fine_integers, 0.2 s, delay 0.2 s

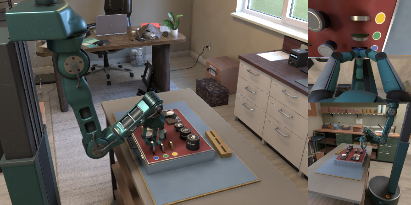R 360 137 109, -5 -1 -100, -31 -95 2, 4, tips 0 -8 150, 7 4 150, -12 7 152. Base. Camera 220 -1000 885, 11 89 -45, 99 -13 -1
35996,13684,10926,30858,-4921,-706,352,0,-809,15028,685,395,15016,-1228,709,15218,0,0,0

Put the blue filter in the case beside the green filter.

35936,13661,9794,30856,-4922,-706,0,0,355,14371,-876,-509,13896,856,-482,13935,2,0,6
